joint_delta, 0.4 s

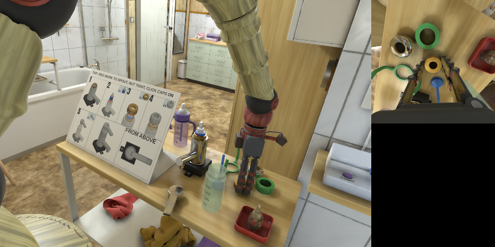R joints -10 29 33 77 0 41 -130, 653 113 24, 0 0 -100, -64 -77 0, 47. Torso joints 253. Camera 141 -274 503, 52 74 -43, 84 -54 8

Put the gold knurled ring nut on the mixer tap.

R500502500498500500500490
